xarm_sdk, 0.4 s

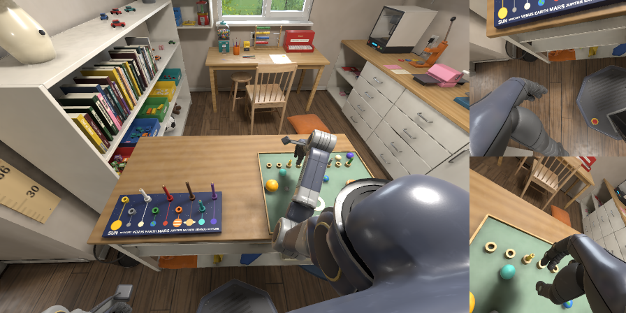R 435 -514 146, 0 0 -100, 77 -64 -1, 26, tips 15 26 125, 23 68 126, 7 67 126, -10 40 66, -21 39 60. L 187 213 136, -52 -9 -85, -84 -14 53, 96, tips 15 12 123, 21 -106 124, 4 -106 125, -13 -107 122, -28 -104 102. Base. Head -26 48. Camera 102 -36 729, 60 -30 -74, -45 -90 0
right.set_servo_cartesian([434.9, -513.7, 145.6, -179.7, 0.0, 50.5])
right.set_gripper_position(232)
right.move_thumb(14.8, 26.2, 124.7)
right.move_index(23.5, 67.6, 125.8)
right.move_middle(6.7, 67.3, 125.8)
right.move_ring(-9.7, 40.2, 66.0)
right.move_little(-21.1, 39.0, 59.6)
left.set_servo_cartesian([187.3, 213.5, 135.6, 148.0, -0.1, -80.1])
left.set_gripper_position(850)
left.move_thumb(15.0, 12.0, 123.1)
left.move_index(21.1, -105.7, 124.2)
left.move_middle(4.0, -106.2, 125.3)
left.move_ring(-12.5, -106.9, 121.5)
left.move_little(-28.1, -104.4, 102.2)
base.move(0.0, 0.0, 0.0)
head.move(-26.4, 48.0)

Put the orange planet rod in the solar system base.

right.set_servo_cartesian([429.9, -614.5, 137.7, -179.8, 0.1, 39.2])
right.set_gripper_position(233)
right.move_thumb(14.8, 26.3, 124.7)
right.move_index(23.4, 67.6, 125.7)
right.move_middle(6.7, 67.7, 125.8)
right.move_ring(-9.7, 40.4, 65.3)
right.move_little(-20.9, 38.9, 59.7)
head.move(-26.4, 47.9)
